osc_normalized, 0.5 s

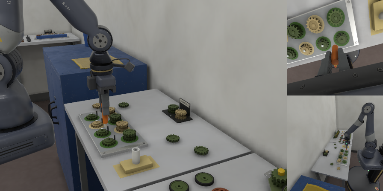R 308 -144 919, 0 0 -100, -27 -96 0, 16. Base. Camera -113 -849 1275, 59 72 -36, 77 -64 -1

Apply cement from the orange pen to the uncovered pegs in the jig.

[-0.025, -0.098, -0.060, 0.004, -0.002, 0.002, 0.99, 0.000, 0.000, 0.000]
